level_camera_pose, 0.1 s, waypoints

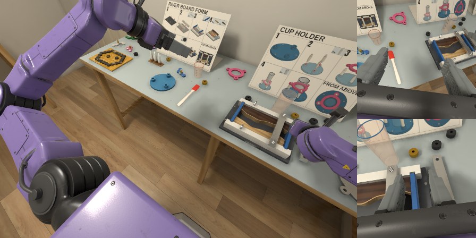R 455 454 327, 49 55 68, 81 -1 -58, 42. L -3 226 475, 73 57 37, 45 0 -89, 94. Base. Head 34 52. Camera 546, 0 78 62, 100 0 0
R614614332549555568581499442042 L499557369573557537545500411094 B500500500 E500500

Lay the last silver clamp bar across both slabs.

R625620324549555568581500441042 E498500
